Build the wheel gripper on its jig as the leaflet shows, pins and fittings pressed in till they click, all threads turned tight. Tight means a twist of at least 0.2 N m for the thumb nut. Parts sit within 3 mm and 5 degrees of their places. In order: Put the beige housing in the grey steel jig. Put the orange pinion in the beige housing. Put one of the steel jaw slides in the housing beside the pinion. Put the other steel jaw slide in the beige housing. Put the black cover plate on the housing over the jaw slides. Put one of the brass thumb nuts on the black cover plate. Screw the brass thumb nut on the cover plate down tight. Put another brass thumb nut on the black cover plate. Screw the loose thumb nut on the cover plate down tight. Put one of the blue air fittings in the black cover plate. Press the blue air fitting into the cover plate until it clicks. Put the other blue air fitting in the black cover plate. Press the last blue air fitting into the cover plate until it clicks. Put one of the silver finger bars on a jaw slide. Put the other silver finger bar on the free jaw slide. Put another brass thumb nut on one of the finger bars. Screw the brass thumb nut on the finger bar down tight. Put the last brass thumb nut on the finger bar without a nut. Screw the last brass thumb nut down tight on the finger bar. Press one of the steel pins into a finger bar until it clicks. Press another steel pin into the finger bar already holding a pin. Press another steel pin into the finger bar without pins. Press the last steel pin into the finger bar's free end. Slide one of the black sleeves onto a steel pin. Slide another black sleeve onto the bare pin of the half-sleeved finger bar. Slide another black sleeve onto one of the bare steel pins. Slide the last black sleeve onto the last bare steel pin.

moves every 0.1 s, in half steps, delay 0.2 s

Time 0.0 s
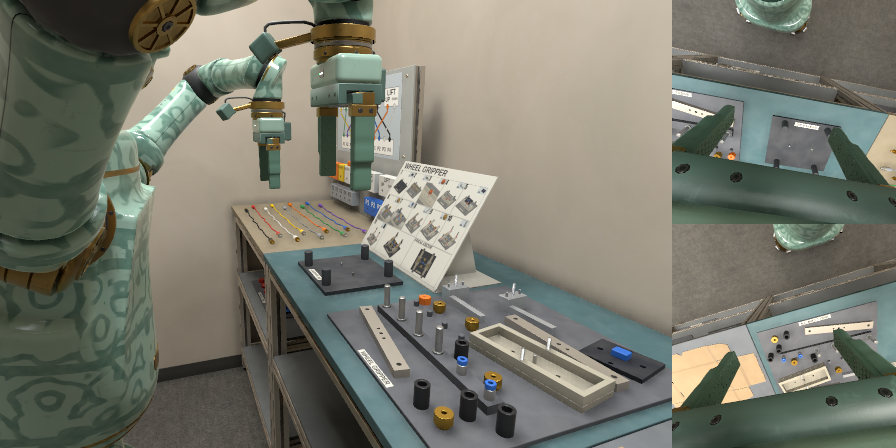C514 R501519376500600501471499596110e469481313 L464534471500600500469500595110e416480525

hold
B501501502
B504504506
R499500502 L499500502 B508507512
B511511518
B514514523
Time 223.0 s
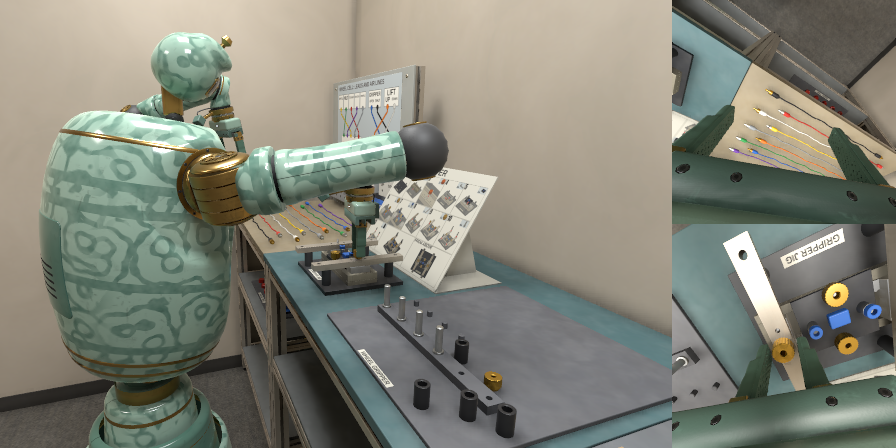C514 R512580495500600499481501598024e532513427 L421534572515598513434500575110e347502581

hold
hold
R500498500500528500500
R500498500500570500500
R500498500501596498500
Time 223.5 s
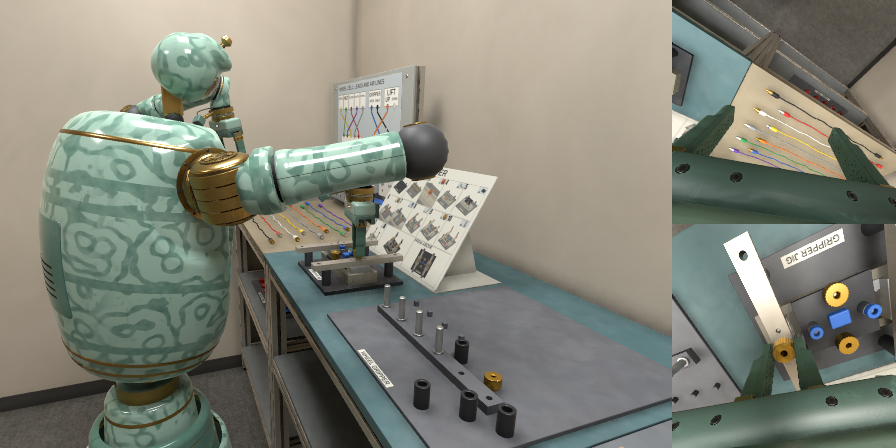C514 R512580495499600499497501600024e532514427 L421534572515598513434500575110e347502581

R500498500501604498500
R500498500500604500500
R500498500500604500500
R498498499501604498500
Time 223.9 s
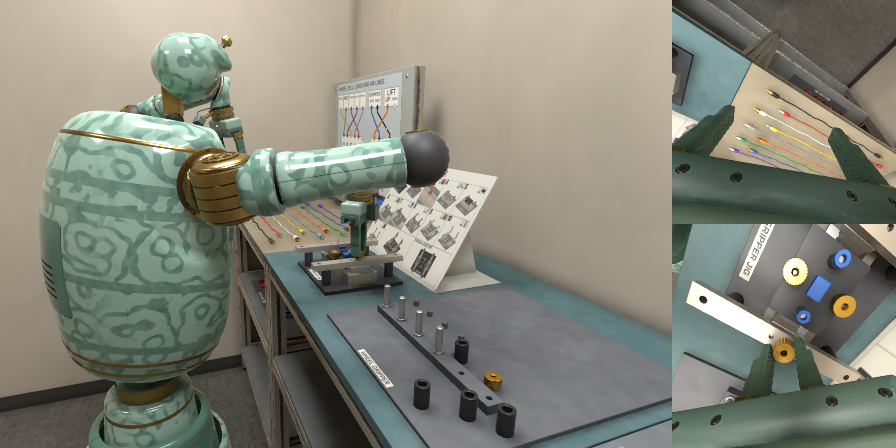C514 R512580495499600499559501580024e532517427 L421534572515598513434500575110e347502581

R498498499501606498500
R498498499501606498500
R500498500500604500500
R500498500500604500500
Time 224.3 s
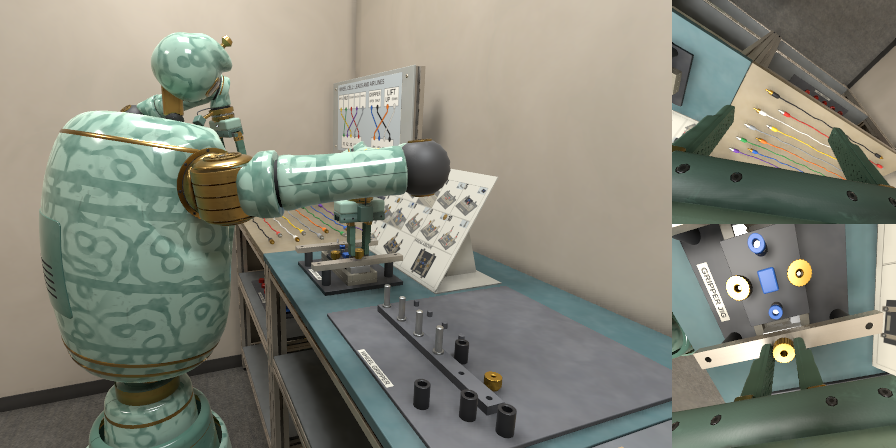C514 R512580495500600499600500505024e533521426 L421534572515598513434500575110e347502581

R498498499501604498500
R498498499501606498500
R498498499500606500500
R500498500500604500500
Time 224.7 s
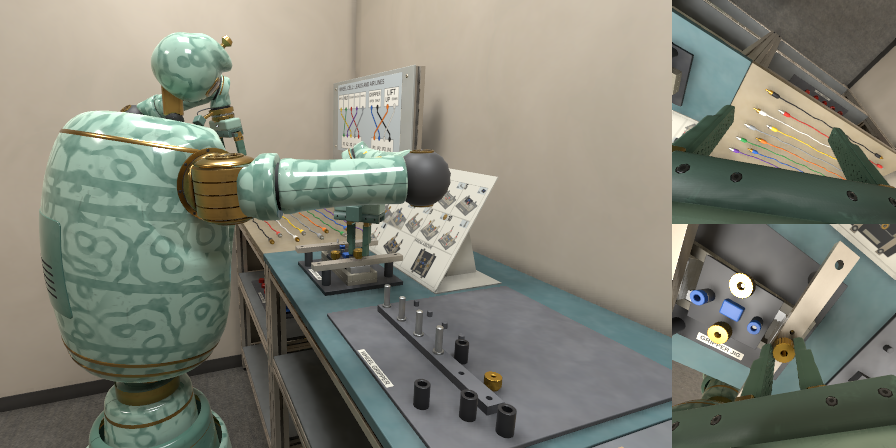C514 R512580495500600500581500441024e533525426 L421534572515598513434500575110e347502581

R498498499500604500500
R498498499499606497500
R498498499499604497500
R498498499500604500500
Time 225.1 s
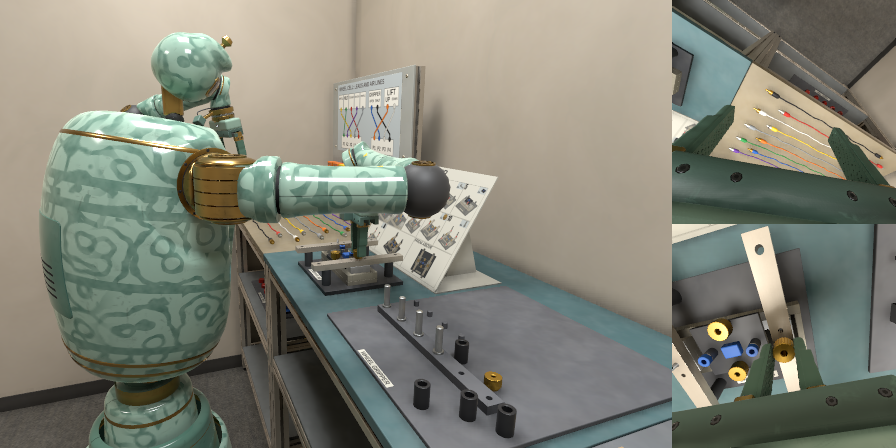C514 R512580495500600500515500401024e533530426 L421534572515598513434500575110e347502581

R500498500500604500500
R500498500500606500500
R498498499500606500500
R497498501500604500500
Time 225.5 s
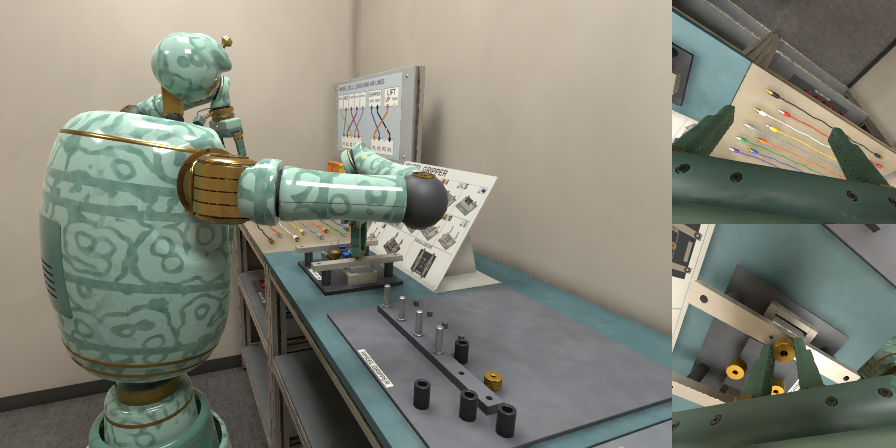C514 R512580495500600500441500419024e533535427 L421534572515598513434500575110e347502581

R497498501500604500500
R497498501500578500500
R498498499502536501500
hold
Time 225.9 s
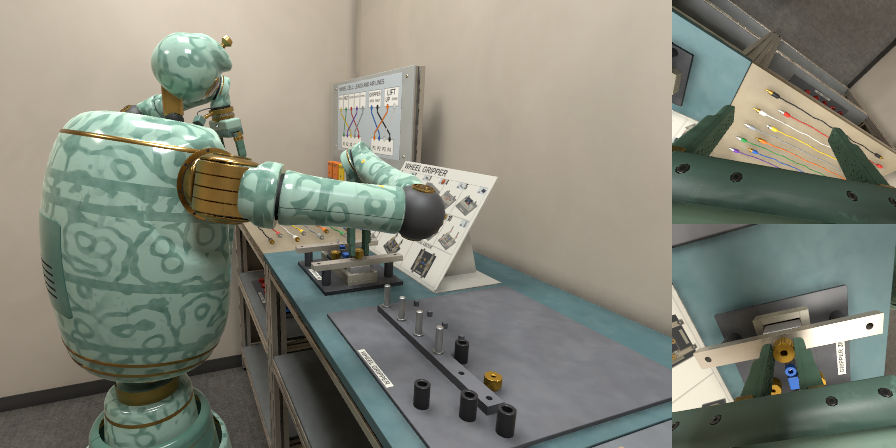C514 R512580495500600499403500477024e532539428 L421534572515598513434500575110e347502581

hold
R500498500500498500510
R500498500500498500507
hold
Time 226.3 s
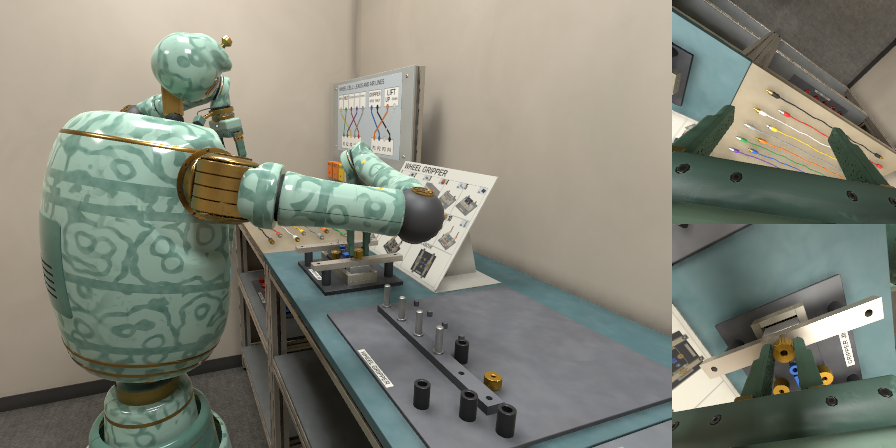C514 R512580495500600500402500480034e532540428 L421534572515598513434500575110e347502581

hold
R499498497500490500500
R499498497500452500500
R500500500500416500500
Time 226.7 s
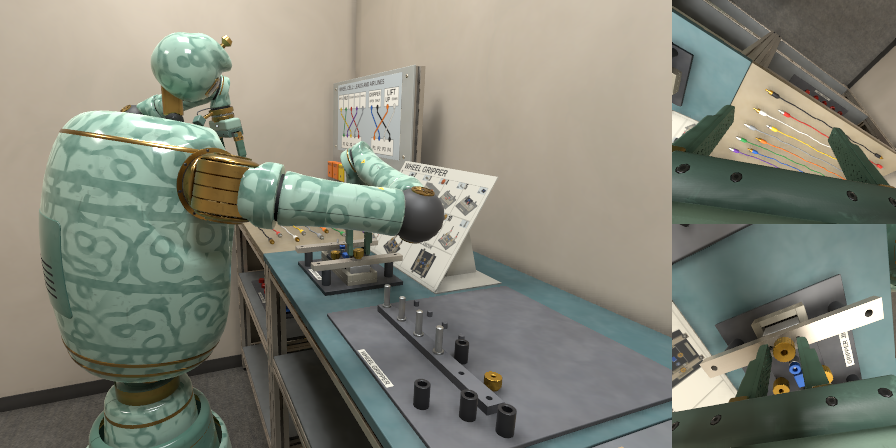C514 R512580495500600500404500473031e532540428 L421534572515598513434500575110e347502581

R500500500500398500500
R498498499500396500500
R499498497500396500500
R501498498500394500500
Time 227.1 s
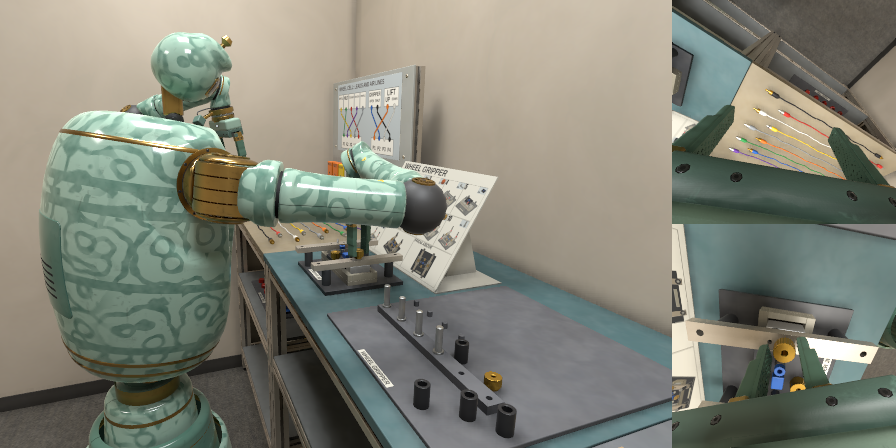C514 R512580495500600500448499415031e533534427 L421534572515598513434500575110e347502581

R500500500500394500500
R500500500500396500500
R498498499500396500500
R499498497500394500500
